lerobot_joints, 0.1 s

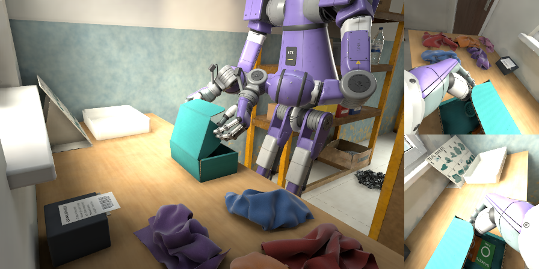R joints 18 14 -37 107 -26 -80 141, 472 -102 905, 71 35 -61, 22 -93 -29, 0, tips 13 38 124, 17 51 124, 4 54 126, -12 53 121. L joints 30 28 -54 107 -14 -82 154, 476 108 903, 68 -40 -62, -28 -92 28, 0, tips 15 -39 124, 22 -52 125, 4 -54 125, -13 -53 122. Torso joints 527. Base. Camera 932 722 1155, -51 -79 -33, -84 54 2
{"right_j1.pos": 18.0, "right_j2.pos": 14.4, "right_j3.pos": -37.2, "right_j4.pos": 107.0, "right_j5.pos": -26.0, "right_j6.pos": -79.8, "right_j7.pos": 140.7, "right_grip.pos": 0, "right_thumb_x.pos": 13.2, "right_thumb_y.pos": 38.5, "right_thumb_z.pos": 123.9, "right_index_x.pos": 17.3, "right_index_y.pos": 51.3, "right_index_z.pos": 124.0, "right_middle_x.pos": 4.3, "right_middle_y.pos": 54.1, "right_middle_z.pos": 125.6, "right_ring_x.pos": -11.8, "right_ring_y.pos": 53.2, "right_ring_z.pos": 120.7, "left_j1.pos": 30.5, "left_j2.pos": 28.2, "left_j3.pos": -54.3, "left_j4.pos": 107.4, "left_j5.pos": -13.9, "left_j6.pos": -81.9, "left_j7.pos": 154.3, "left_grip.pos": 0, "left_thumb_x.pos": 15.1, "left_thumb_y.pos": -38.8, "left_thumb_z.pos": 124.0, "left_index_x.pos": 21.8, "left_index_y.pos": -51.9, "left_index_z.pos": 124.6, "left_middle_x.pos": 4.2, "left_middle_y.pos": -54.2, "left_middle_z.pos": 125.5, "left_ring_x.pos": -12.8, "left_ring_y.pos": -53.0, "left_ring_z.pos": 121.6, "t1.pos": 527.4, "forward.pos": 0.0, "left.pos": 0.0, "turn_left.pos": 0.0}

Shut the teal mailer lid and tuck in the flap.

{"right_j1.pos": 14.3, "right_j2.pos": 16.3, "right_j3.pos": -38.8, "right_j4.pos": 107.3, "right_j5.pos": -30.2, "right_j6.pos": -73.3, "right_j7.pos": 145.2, "right_grip.pos": 0, "right_thumb_x.pos": 18.4, "right_thumb_y.pos": 66.3, "right_thumb_z.pos": 111.1, "right_index_x.pos": 19.8, "right_index_y.pos": 39.4, "right_index_z.pos": 118.0, "right_middle_x.pos": 5.0, "right_middle_y.pos": 41.9, "right_middle_z.pos": 118.4, "right_ring_x.pos": -11.8, "right_ring_y.pos": 49.2, "right_ring_z.pos": 118.6, "left_j1.pos": 25.6, "left_j2.pos": 28.7, "left_j3.pos": -53.3, "left_j4.pos": 107.4, "left_j5.pos": -20.4, "left_j6.pos": -75.6, "left_j7.pos": 156.2, "left_grip.pos": 0, "left_thumb_x.pos": 18.6, "left_thumb_y.pos": -69.3, "left_thumb_z.pos": 109.2, "left_index_x.pos": 19.8, "left_index_y.pos": -35.8, "left_index_z.pos": 117.6, "left_middle_x.pos": 5.2, "left_middle_y.pos": -42.0, "left_middle_z.pos": 119.3, "left_ring_x.pos": -12.0, "left_ring_y.pos": -48.2, "left_ring_z.pos": 119.5, "t1.pos": 527.2, "forward.pos": 0.1, "left.pos": -0.1, "turn_left.pos": 0.0}
